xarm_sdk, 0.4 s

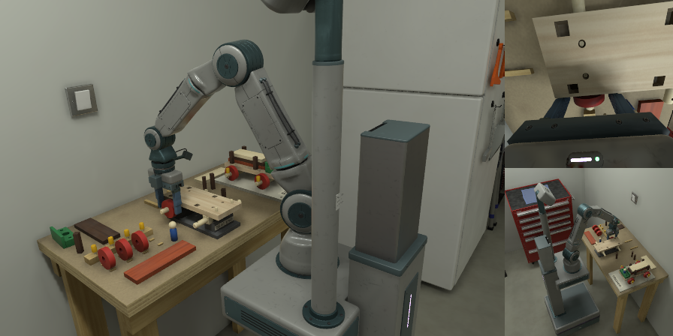R 499 95 59, 0 0 -100, -100 1 0, 72. Base. Camera -415 743 575, 62 -71 -35, -76 -64 -5
arm.set_servo_cartesian([498.9, 95.4, 58.6, 179.9, 0.0, -90.4])
arm.set_gripper_position(555)
base.move(0.0, 0.0, 0.0)

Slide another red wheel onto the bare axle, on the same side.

arm.set_servo_cartesian([495.1, 106.4, 95.6, 179.9, 0.0, -89.9])
